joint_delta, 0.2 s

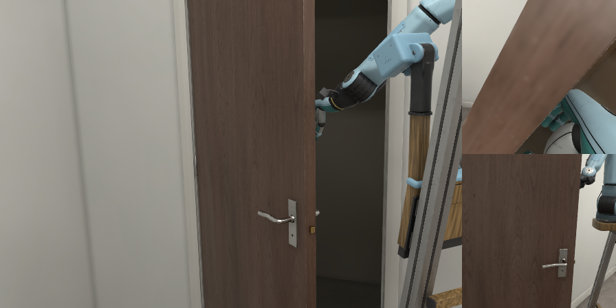R joints -51 -5 -8 141 67 -26 -43, 578 203 1282, 33 16 -93, 92 16 36, 44, tips 15 17 124, 21 76 125, 4 76 125, -12 77 122, -27 79 109. Torso joints 790. Camera -830 1044 1576, 90 -37 -21, -39 -92 -4

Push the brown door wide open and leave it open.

R480535524474496479527501t500500500i500500500m500501500r500500500l500500500
